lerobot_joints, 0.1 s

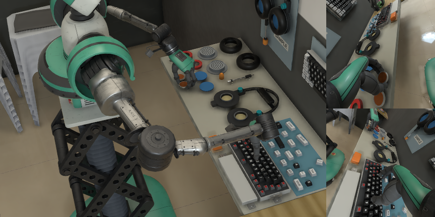R joints 37 73 -42 86 113 -68 -72, 446 -375 83, -1 1 -100, 34 94 1, 64, tips 15 7 125, 24 86 126, 7 86 126, -10 40 66, -22 39 59. L joints 29 59 -57 125 50 -50 4, 358 100 19, 0 0 -100, -58 81 0, 34, tips 15 -21 124, 23 -70 125, 6 -70 125, -10 -41 61, -21 -40 55. Torso joints 328. Base. Camera -58 -1369 1249, 16 73 -66, 95 -29 -9
{"right_j1.pos": 37.1, "right_j2.pos": 73.1, "right_j3.pos": -42.3, "right_j4.pos": 86.1, "right_j5.pos": 112.6, "right_j6.pos": -68.1, "right_j7.pos": -72.2, "right_grip.pos": 67, "right_thumb_x.pos": 15.0, "right_thumb_y.pos": 6.7, "right_thumb_z.pos": 124.8, "right_index_x.pos": 23.7, "right_index_y.pos": 85.9, "right_index_z.pos": 125.8, "right_middle_x.pos": 6.6, "right_middle_y.pos": 85.7, "right_middle_z.pos": 125.7, "right_ring_x.pos": -10.2, "right_ring_y.pos": 40.5, "right_ring_z.pos": 65.6, "right_little_x.pos": -21.6, "right_little_y.pos": 39.0, "right_little_z.pos": 59.3, "left_j1.pos": 29.1, "left_j2.pos": 58.5, "left_j3.pos": -56.8, "left_j4.pos": 124.7, "left_j5.pos": 49.6, "left_j6.pos": -49.6, "left_j7.pos": 4.3, "left_grip.pos": 36, "left_thumb_x.pos": 15.0, "left_thumb_y.pos": -20.9, "left_thumb_z.pos": 124.2, "left_index_x.pos": 23.4, "left_index_y.pos": -70.4, "left_index_z.pos": 125.1, "left_middle_x.pos": 6.1, "left_middle_y.pos": -69.9, "left_middle_z.pos": 125.5, "left_ring_x.pos": -10.1, "left_ring_y.pos": -40.5, "left_ring_z.pos": 61.1, "left_little_x.pos": -21.2, "left_little_y.pos": -40.3, "left_little_z.pos": 55.0, "t1.pos": 327.6, "forward.pos": 0.0, "left.pos": 0.0, "turn_left.pos": 0.0}

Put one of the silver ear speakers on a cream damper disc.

{"right_j1.pos": 37.1, "right_j2.pos": 73.1, "right_j3.pos": -42.3, "right_j4.pos": 86.0, "right_j5.pos": 112.6, "right_j6.pos": -68.2, "right_j7.pos": -72.3, "right_grip.pos": 67, "right_thumb_x.pos": 15.0, "right_thumb_y.pos": 6.9, "right_thumb_z.pos": 124.8, "right_index_x.pos": 23.7, "right_index_y.pos": 86.1, "right_index_z.pos": 125.8, "right_middle_x.pos": 6.5, "right_middle_y.pos": 85.9, "right_middle_z.pos": 125.7, "right_ring_x.pos": -10.3, "right_ring_y.pos": 40.4, "right_ring_z.pos": 65.6, "right_little_x.pos": -20.7, "right_little_y.pos": 39.2, "right_little_z.pos": 58.7, "left_j1.pos": 31.9, "left_j2.pos": 57.4, "left_j3.pos": -55.4, "left_j4.pos": 126.8, "left_j5.pos": 51.3, "left_j6.pos": -54.0, "left_j7.pos": 5.8, "left_grip.pos": 20, "left_thumb_x.pos": 15.6, "left_thumb_y.pos": -29.7, "left_thumb_z.pos": 122.8, "left_index_x.pos": 23.7, "left_index_y.pos": -68.1, "left_index_z.pos": 124.7, "left_middle_x.pos": 6.0, "left_middle_y.pos": -66.1, "left_middle_z.pos": 124.2, "left_ring_x.pos": -10.1, "left_ring_y.pos": -40.5, "left_ring_z.pos": 58.9, "left_little_x.pos": -20.4, "left_little_y.pos": -40.7, "left_little_z.pos": 53.8, "t1.pos": 327.7, "forward.pos": 0.2, "left.pos": -0.1, "turn_left.pos": 0.0}
